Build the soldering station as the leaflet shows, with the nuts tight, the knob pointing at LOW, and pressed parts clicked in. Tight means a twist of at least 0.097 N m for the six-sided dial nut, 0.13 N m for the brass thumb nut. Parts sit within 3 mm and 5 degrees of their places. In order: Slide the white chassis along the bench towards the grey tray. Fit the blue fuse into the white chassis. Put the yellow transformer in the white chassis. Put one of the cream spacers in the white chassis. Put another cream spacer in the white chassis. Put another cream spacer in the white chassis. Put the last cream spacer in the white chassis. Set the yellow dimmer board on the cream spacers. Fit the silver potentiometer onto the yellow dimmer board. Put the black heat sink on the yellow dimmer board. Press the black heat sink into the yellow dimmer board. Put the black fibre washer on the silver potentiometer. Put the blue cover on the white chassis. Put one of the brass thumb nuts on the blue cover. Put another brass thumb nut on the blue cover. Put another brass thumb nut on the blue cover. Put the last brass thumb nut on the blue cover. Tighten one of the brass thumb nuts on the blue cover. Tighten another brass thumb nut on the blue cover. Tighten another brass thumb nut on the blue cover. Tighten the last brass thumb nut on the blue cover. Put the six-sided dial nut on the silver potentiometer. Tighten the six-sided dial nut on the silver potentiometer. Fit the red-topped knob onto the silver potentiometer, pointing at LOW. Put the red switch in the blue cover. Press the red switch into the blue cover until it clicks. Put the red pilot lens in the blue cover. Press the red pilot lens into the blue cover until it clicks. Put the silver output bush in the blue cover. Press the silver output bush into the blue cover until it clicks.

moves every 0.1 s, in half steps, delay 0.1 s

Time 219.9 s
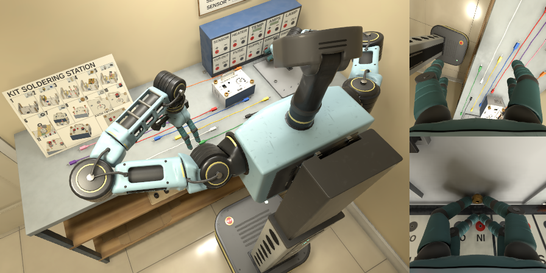C557 R570736519473583549412499453017t518483631i519516631m481509631r481494631e632663438 L469689375499600500428499569112t519566631i519434631m481434631r481566631e430641310

Rt500504499i500493498m500494497r500507496
Rt500508498i500488496m500489495r500512494
Rt500508497i500487495m500488494r500513493
Rt500508497m500488494r500513494
hold
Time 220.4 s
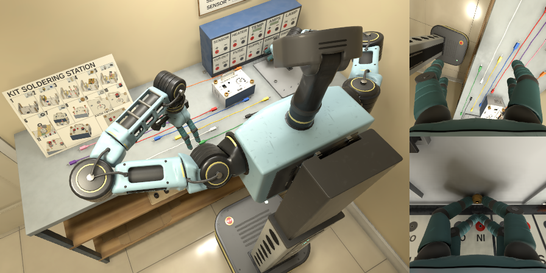C557 R570736519473583549412499453012t518485630i519514631m481507630r481496630e632663438 L469689375499600500428499569112t519566631i519434631m481434631r481566631e431641310

hold
R501478498
R501456498
R499426494
R495406485500498500500
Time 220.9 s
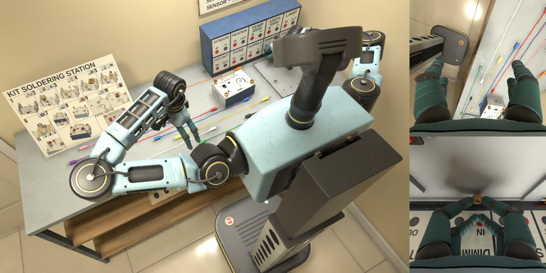C557 R570732519473583549412499453012t518485630i519514631m481507630r481496631e633662438 L469689375499600500428500569112t519566631i519434631m481434631r481566631e431641310

R482400461500490500500
R464410428500482500500
R439436398501472498500e527476486
R413464378501464498500e516484493
R389486372498458499500e491490506
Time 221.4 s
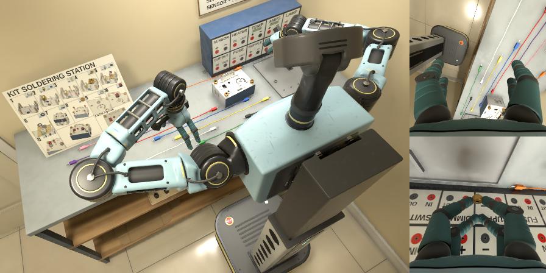C557 R563716508469583547417500444012t518485630i519514631m481507630r481496631e639657435 L469689375499600500428500569112t519566631i519434631m481434631r481566631e430641310

R367496377498456499500e464494520
R355498396498456499500e441498534
R354500416500458500500e422498539
R375500439499466502500
R403500459499474502500
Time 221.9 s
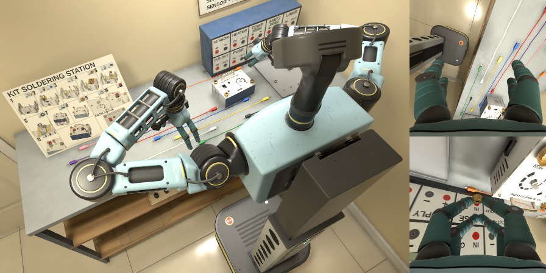C557 R537715487458583536436501423012t518485630i519514631m481507630r481496631e632655439 L469689375499600500428499569112t519566631i519434631m481434631r481566631e431641310

R441498477
R470498488
hold
hold
hold
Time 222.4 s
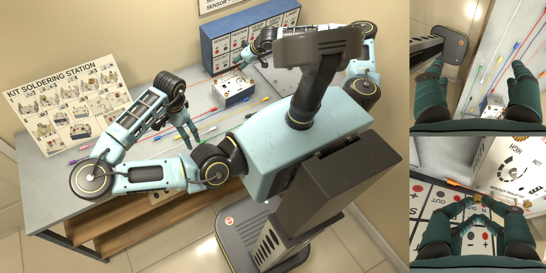C557 R526715483454583532443500418012t518485630i519514631m481507630r481496631e623655442 L469689375499600500428499569112t519566631i519434631m481434631r481566631e431641310

hold
R502502497
R502506497
R505510496
R505512496501500503500
R503514495
R502514497
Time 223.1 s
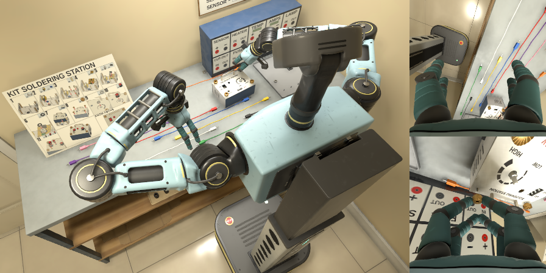C557 R527716483454583532443500418012t518485630i519514631m481507630r481496631e624656442 L469689375499600500428499569112t519566631i519434631m481434631r481566631e431641310

R501514498
R501512498
R501510498
hold
hold
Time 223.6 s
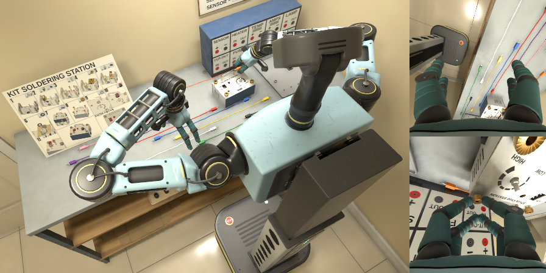C557 R527719483453582532443500418012t518485630i519513631m481507630r481496631e624657442 L469689375499600500428499569112t519566631i519434631m481434631r481566631e431641310

R501498498
hold
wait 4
R500500500492522495500
R500500504483550489500
R502502508473586483500
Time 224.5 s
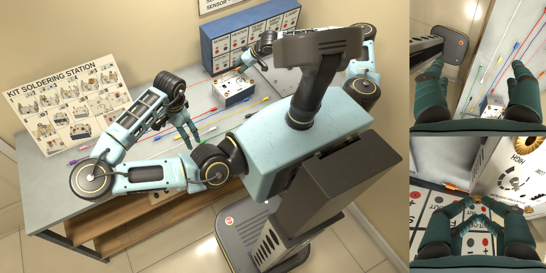C557 R527719483454583532441499419012t518485630i519513630m481507630r481496631e623657442 L469689375499600500428499569112t519566631i519434631m481434631r481566631e431641310

R504502509467614482500
R508502510465634485500e398490517
R514504508462644488500e397492511
R516504505463650496500
R518504502463652498500
